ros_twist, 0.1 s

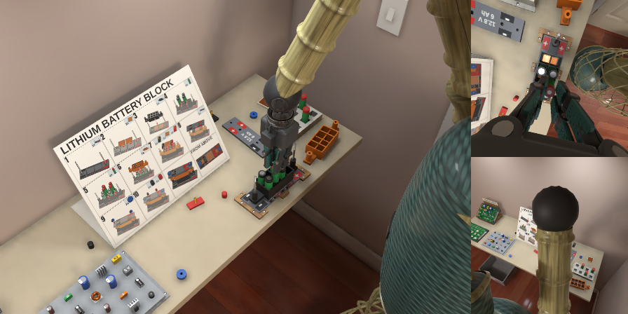R 510 -144 979, 0 0 -100, -94 34 0, 17. Camera 238 683 1964, 28 -60 -75, -91 -42 0

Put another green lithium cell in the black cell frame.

twist: {linear: {x: 0.001, y: 0.000, z: -0.072}, angular: {x: 0.00, y: 0.00, z: 0.00}}
gripper: {position: 0.008}
